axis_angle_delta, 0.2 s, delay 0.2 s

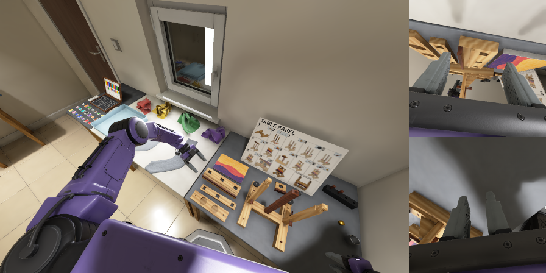R 211 -463 88, 32 11 -94, -89 -31 -34, 26. L 498 137 62, -27 -72 -64, 94 -35 0, 78. Base. Camera 125 18 788, 63 15 -77, 23 -97 0

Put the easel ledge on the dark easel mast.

right position: 0.0 0.0 0.0
left position: -0.6 -1.6 -1.4; rotation: 0.27 -0.96 0.05 0.5
base: 0.0 0.0 0.0
